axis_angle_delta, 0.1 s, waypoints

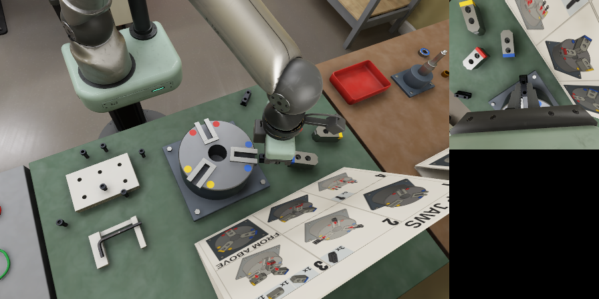R 540 244 105, 5 9 -99, 86 -51 0, 11. Base. Camera 692 3 618, -36 27 -89, 45 89 9

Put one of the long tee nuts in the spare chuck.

position: -0.1 -0.2 0.0; rotation: 0.42 -0.90 0.09 0.5; gripper: 0.0
base: 0.0 0.0 0.0
